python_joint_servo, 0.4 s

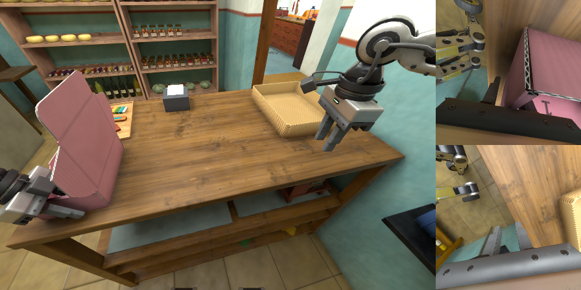R joints 110 58 -101 108 -79 92 -41, 418 -260 163, 0 0 -100, 100 0 0, 30. L joints 92 98 -112 113 -66 59 106, 322 353 26, 13 -52 -84, 97 24 0, 34. Torso joints 328. Base. Head 0 43. Camera 123 0 427, 73 0 -68, 0 -100 0
right.servo_j([1.916, 1.011, -1.768, 1.885, -1.372, 1.609, -0.708])
right.gripper.move(0.030)
left.servo_j([1.608, 1.709, -1.951, 1.972, -1.144, 1.029, 1.855])
left.gripper.move(0.034)
torso.move(0.328)
base.move(0.000, 0.000, 0.000)
head.move(-0.001, 0.752)

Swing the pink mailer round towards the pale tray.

right.servo_j([1.913, 1.011, -1.770, 1.885, -1.374, 1.606, -0.708])
left.servo_j([1.772, 1.774, -1.885, 2.007, -1.219, 1.279, 1.955])
torso.move(0.330)
head.move(-0.003, 0.750)
